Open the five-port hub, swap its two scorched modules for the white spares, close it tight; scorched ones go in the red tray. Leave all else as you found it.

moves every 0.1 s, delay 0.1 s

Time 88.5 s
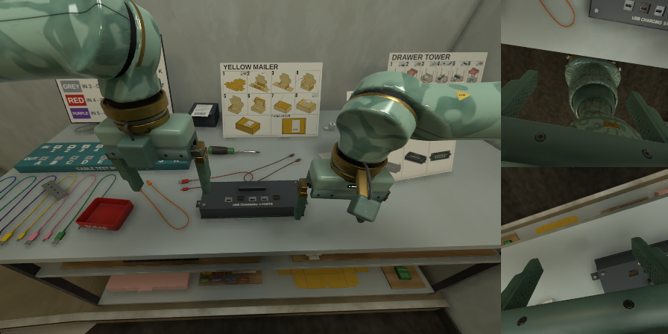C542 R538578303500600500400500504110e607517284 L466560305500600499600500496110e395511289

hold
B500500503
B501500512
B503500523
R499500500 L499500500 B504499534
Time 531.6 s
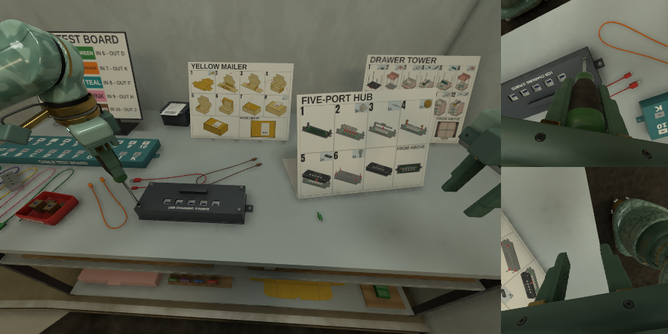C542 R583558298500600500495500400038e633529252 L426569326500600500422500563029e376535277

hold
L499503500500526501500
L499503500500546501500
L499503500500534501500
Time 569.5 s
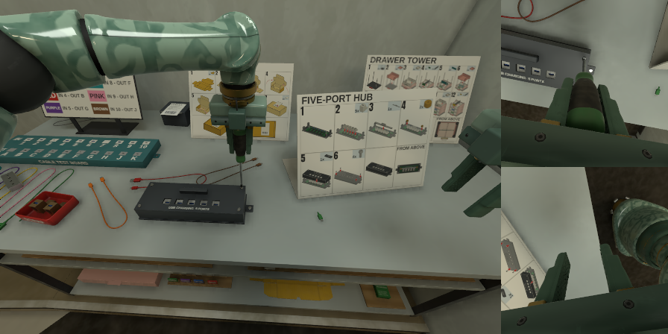C542 R583558298500600500495500400038e633529252 L495569342500600501599500485029e432511304

L500504499499559500500
L500504499499559500500
L500504499499558500500
L500504499499559501500
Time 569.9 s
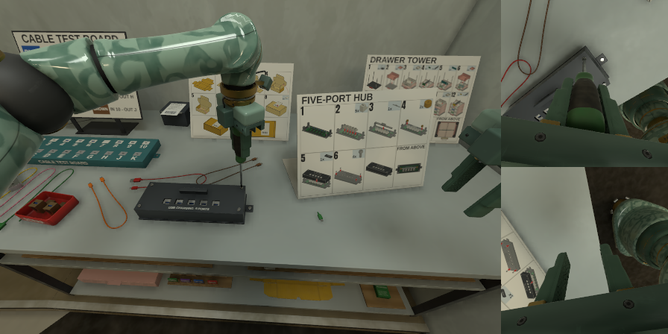C542 R583558298500600500495500400038e633529252 L495569341500600500550500413029e431520306

L500504499499558501500
L499504499499558500500
L499504499499559500500
L499504499499559500500e504526503
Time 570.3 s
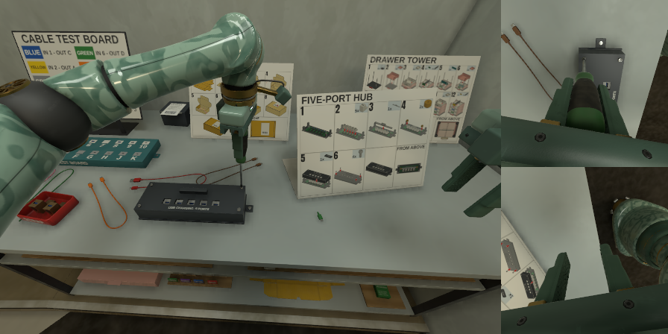C542 R583558298500600500495500400038e633529252 L495569341500600500464500407029e432528308

L499504500499559500500
L499504500500558500500e503518501
L499504500500559500500e500511500
L499504500500559500500e499506500
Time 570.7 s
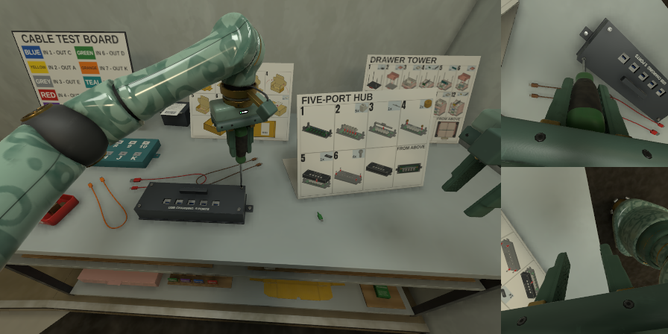C542 R583558298500600500495500400038e633529252 L495569341500600500405500470029e433536309

L499504500500558500500e497503500
L499504500499559500500e499504500
L500504501499559500500e500504500
L500504500499558500500e500503500
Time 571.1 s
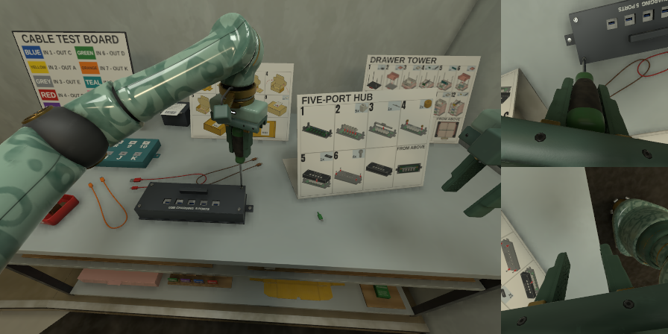C542 R583558298500600500495500400038e633529252 L494569341500600500417500556029e433536309

L500504500500558500500e499504500
L500504500499559500500e501510500
L500504500499559500500
L500504500499559500500
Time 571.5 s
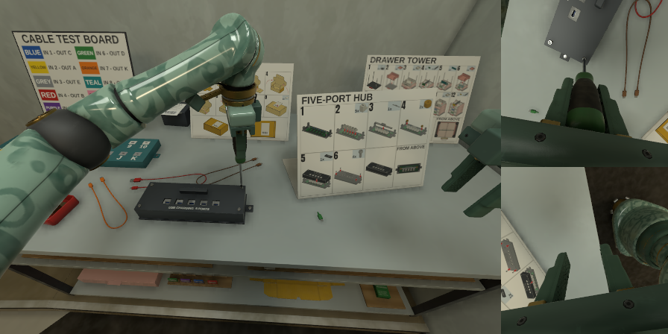C542 R583558298500600500495500400038e633529252 L494569341499600500491500600029e434537309

L500504500499554500500
L500504500499534500500
hold
L500504500500502499500
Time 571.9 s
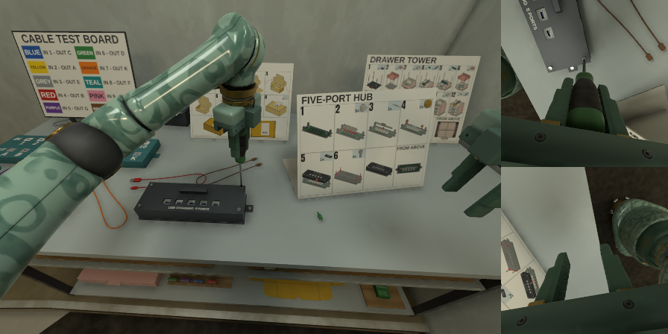C542 R583558298500600500495500400038e633529252 L494569342499600500551500586029e436543309

hold
hold
L500499500
L499494500500496500500
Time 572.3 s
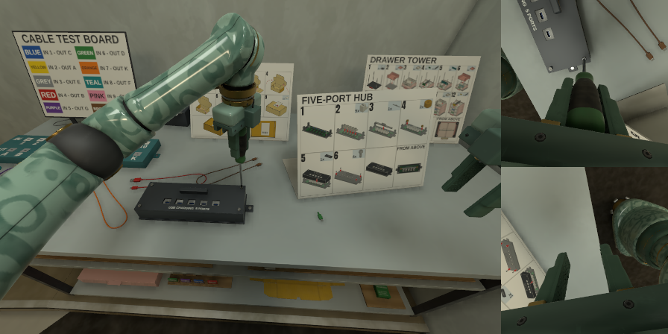C542 R583558298500600500495500400038e633529252 L494569341500600500552500586029e436543309

L499493499500477500500
L499496498501456499500
L499498498501448499500
L499499498500446499500e492485499
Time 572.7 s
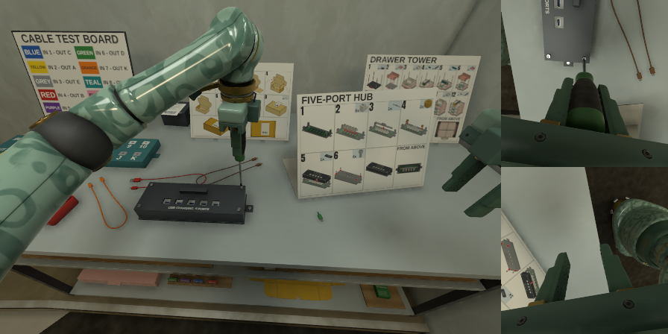C542 R583558298500600500495500400038e633529252 L494567341500600501508499600029e434538309

L500499499500446499500
L501499499501447500500
L500499498501447500500
L500499498500446499500
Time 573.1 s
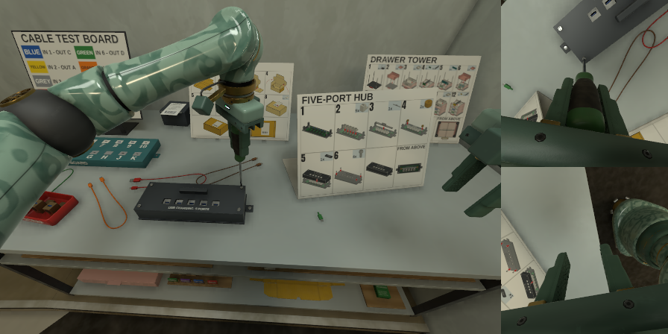C542 R583558297500600500495500400038e633528252 L494567341500600500432499573029e432530308

L500499499500446499500
L501499499501446500500
L502498499501446500500
L502498499500446499500
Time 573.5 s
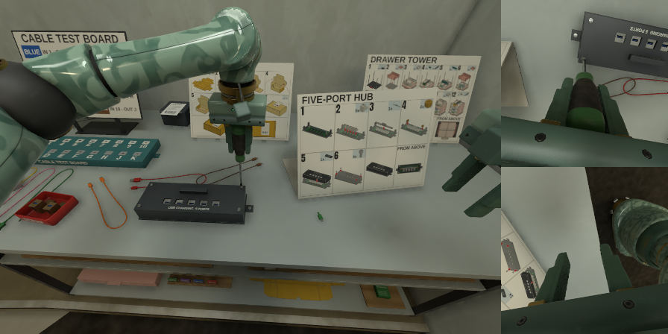C542 R583558297500600500495500400038e633528252 L494567340500600500400500498029e430522306

L501499500500446499500
L500499500500446500500
L500499500500446500500
L501499501501446500500
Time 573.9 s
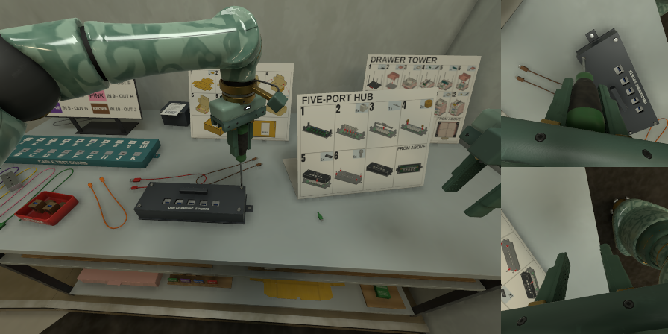C542 R583558297500600500495500400038e633528252 L495567340500600500434500425029e431514305

L501499500501446500500
L500499500500447499500e506481493
L500499501500446499500
L499498501500446500500e505489495
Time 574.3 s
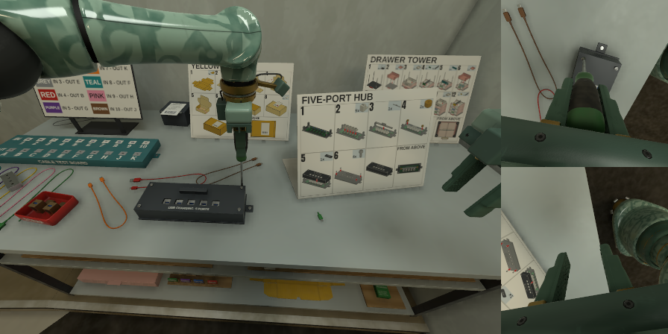C542 R583558298500600500495500400038e633529252 L495567341500600500512500401029e434506302

L499499500500446500500e501498499
L499500501501446500500e500500500
L499499501501447500500e500500500
L499499500500446499500e499500500
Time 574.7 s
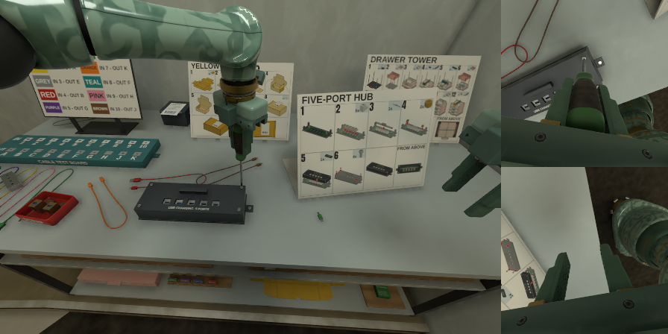C542 R583558298500600500495500400038e633529252 L495567342500600500582500442029e435503301

L499500500500445499500e499500500
L498499500500446500500e501499500
L498499499500446500500e499500500
L499499499501446500500e499500500
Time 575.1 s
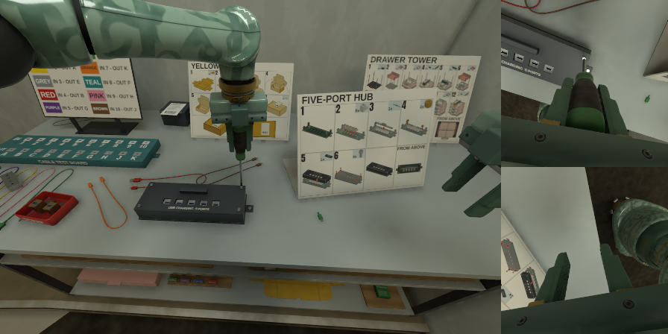C542 R583558297500600500495500400038e633528252 L494567342500600500598500522029e435503300

L499499499501446500500e499500500
L499499498501449499500
L499499499500469499500e500496498
L500499499500489500500
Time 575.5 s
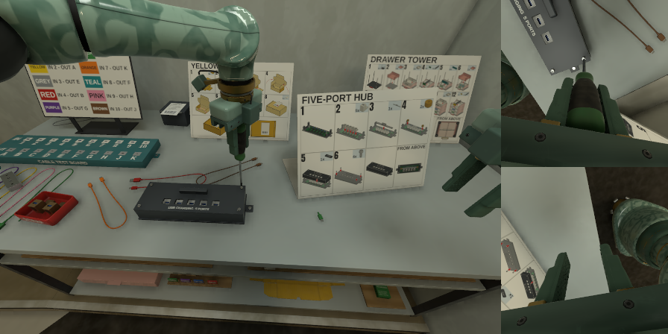C542 R583558297500600500495500400038e633528252 L494567342500600501555499583029e435502300

hold
hold
L500500499
L500502499
L500505499
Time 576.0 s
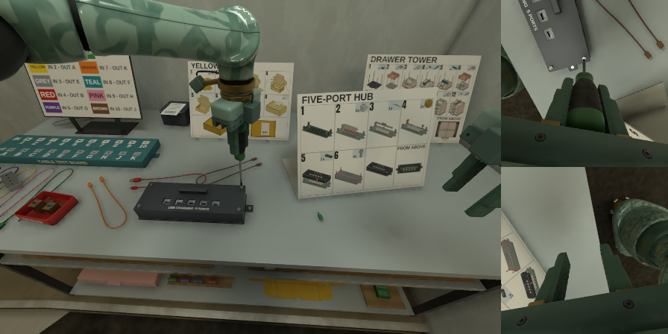C542 R583558297500600500495500400038e633528252 L494567342500600500552500585029e435502300

L500507500500504500500
L500504500500523500500
L501502500500544500500
L501502500499554500500
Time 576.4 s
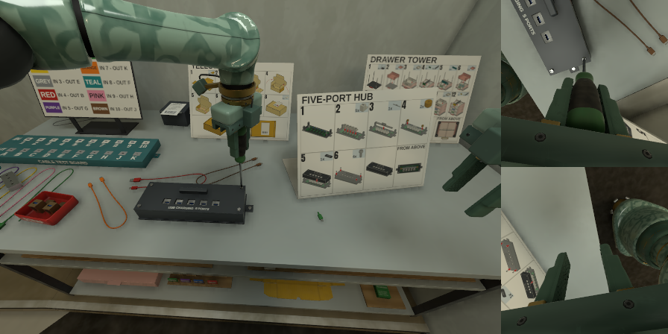C542 R583558297500600500495500400038e633528252 L494569342500600500564500577029e434504301

L501502500499556500500
L501503499499556500500
L500503499499556500500
L500503499499556500500
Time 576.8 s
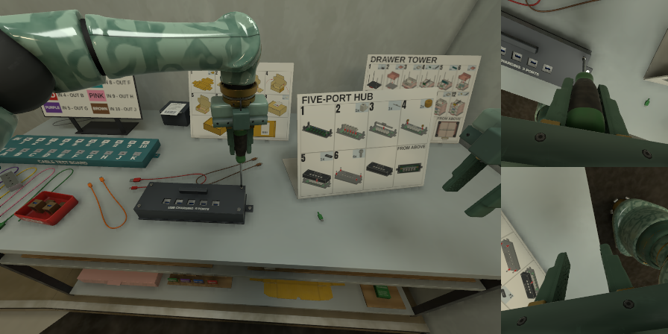C542 R583558297500600500495500400038e633528252 L495569342499600500600501504029e432512304

L500503499499556500500
L500503499499555500500
L500503499499555500500
L500503498499556500500
